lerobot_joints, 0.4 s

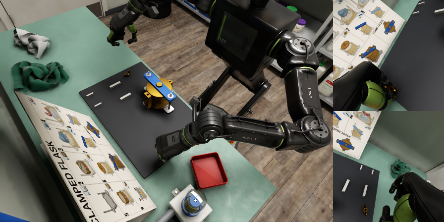R joints 118 55 -96 117 75 -90 78, 476 -236 1076, 2 1 -100, 95 -31 1, 18, tips 17 24 107, 17 69 107, 6 44 74, -10 40 66, -21 39 60. L joints 82 43 -77 89 76 -61 12, 586 163 939, 0 1 -100, -83 55 0, 2, tips 15 -34 124, 16 -59 126, 7 -44 64, -10 -41 57, -21 -40 52. Torso joints 376. Base. Camera 815 365 1618, -41 -40 -82, -76 64 7
{"right_j1.pos": 118.0, "right_j2.pos": 55.0, "right_j3.pos": -96.4, "right_j4.pos": 117.0, "right_j5.pos": 74.7, "right_j6.pos": -89.7, "right_j7.pos": 78.5, "right_grip.pos": 18, "right_thumb_x.pos": 16.8, "right_thumb_y.pos": 23.9, "right_thumb_z.pos": 106.7, "right_index_x.pos": 17.1, "right_index_y.pos": 69.3, "right_index_z.pos": 107.5, "right_middle_x.pos": 6.0, "right_middle_y.pos": 43.7, "right_middle_z.pos": 74.2, "right_ring_x.pos": -9.7, "right_ring_y.pos": 40.1, "right_ring_z.pos": 65.9, "right_little_x.pos": -21.4, "right_little_y.pos": 39.1, "right_little_z.pos": 59.6, "left_j1.pos": 81.6, "left_j2.pos": 43.1, "left_j3.pos": -77.1, "left_j4.pos": 88.6, "left_j5.pos": 75.9, "left_j6.pos": -60.9, "left_j7.pos": 12.2, "left_grip.pos": 2, "left_thumb_x.pos": 15.3, "left_thumb_y.pos": -34.3, "left_thumb_z.pos": 123.9, "left_index_x.pos": 15.8, "left_index_y.pos": -59.2, "left_index_z.pos": 125.8, "left_middle_x.pos": 6.6, "left_middle_y.pos": -44.2, "left_middle_z.pos": 63.6, "left_ring_x.pos": -10.1, "left_ring_y.pos": -40.9, "left_ring_z.pos": 56.8, "left_little_x.pos": -21.4, "left_little_y.pos": -40.2, "left_little_z.pos": 51.9, "t1.pos": 376.3, "forward.pos": 0.0, "left.pos": 0.0, "turn_left.pos": 0.0}

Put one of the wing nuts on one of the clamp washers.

{"right_j1.pos": 118.0, "right_j2.pos": 55.0, "right_j3.pos": -96.4, "right_j4.pos": 116.9, "right_j5.pos": 74.7, "right_j6.pos": -89.7, "right_j7.pos": 78.5, "right_grip.pos": 19, "right_thumb_x.pos": 16.7, "right_thumb_y.pos": 23.8, "right_thumb_z.pos": 106.7, "right_index_x.pos": 17.1, "right_index_y.pos": 69.3, "right_index_z.pos": 107.4, "right_middle_x.pos": 6.5, "right_middle_y.pos": 43.8, "right_middle_z.pos": 74.4, "right_ring_x.pos": -9.7, "right_ring_y.pos": 39.6, "right_ring_z.pos": 65.7, "right_little_x.pos": -21.3, "right_little_y.pos": 39.0, "right_little_z.pos": 59.3, "left_j1.pos": 86.2, "left_j2.pos": 42.0, "left_j3.pos": -76.1, "left_j4.pos": 98.8, "left_j5.pos": 76.2, "left_j6.pos": -67.4, "left_j7.pos": 20.5, "left_grip.pos": 0, "left_thumb_x.pos": 15.4, "left_thumb_y.pos": -40.4, "left_thumb_z.pos": 122.0, "left_index_x.pos": 16.9, "left_index_y.pos": -52.0, "left_index_z.pos": 123.8, "left_middle_x.pos": 6.6, "left_middle_y.pos": -44.8, "left_middle_z.pos": 64.2, "left_ring_x.pos": -10.0, "left_ring_y.pos": -42.3, "left_ring_z.pos": 57.4, "left_little_x.pos": -21.2, "left_little_y.pos": -41.0, "left_little_z.pos": 51.1, "t1.pos": 376.2, "forward.pos": 0.1, "left.pos": -0.2, "turn_left.pos": 0.0}
